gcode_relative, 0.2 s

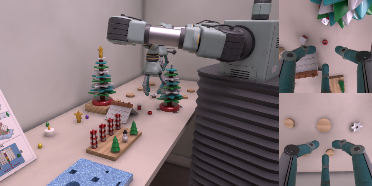R 627 -138 150, 0 0 -100, 23 97 0, 34, tips 0 -25 147, 21 12 147, -22 12 147. L 414 178 119, 0 0 -100, -80 -60 0, 50, tips 0 33 147, 28 -16 147, -28 -17 147. Base. Camera -307 996 455, 67 -68 -30, -71 -70 1

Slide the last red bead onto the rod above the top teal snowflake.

T1 G91 G1 X0.0 Y0.0 Z0.0 A0.0 B0.0 C0.0 S33.9
T2 G91 G1 X0.6 Y4.5 Z-35.8 A0.0 B0.0 C0.0 S49.2
